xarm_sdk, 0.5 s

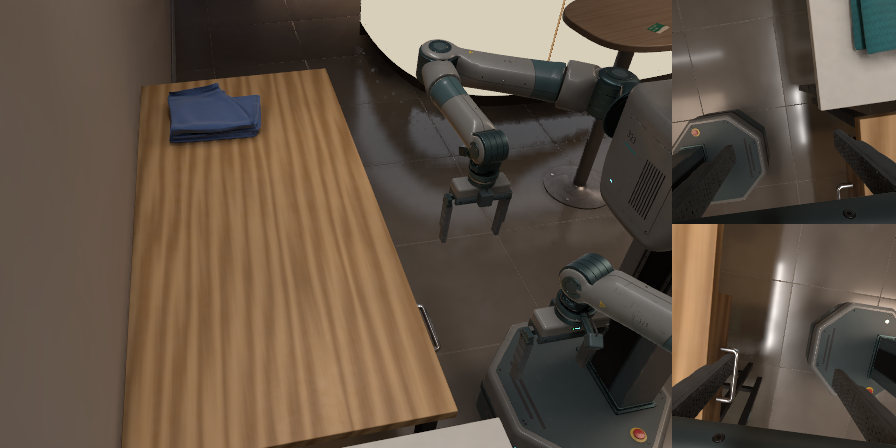R 448 -106 925, 1 1 -100, -100 0 -1, 128. L 443 307 948, 0 0 -100, 100 -1 0, 128. Base. Camera 1005 887 1972, -16 -71 -68, -98 21 0
right.set_servo_cartesian([447.8, -105.8, 924.9, -179.2, 0.3, -89.8])
right.set_gripper_position(850)
left.set_servo_cartesian([443.4, 307.1, 947.7, 180.0, 0.0, 89.7])
left.set_gripper_position(850)
base.move(0.0, 0.0, 0.0)

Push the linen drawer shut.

right.set_servo_cartesian([441.8, -112.9, 928.9, -179.8, 0.0, -89.8])
left.set_servo_cartesian([443.4, 307.3, 947.2, 180.0, 0.0, 89.7])
base.move(-0.2, 0.0, 0.0)
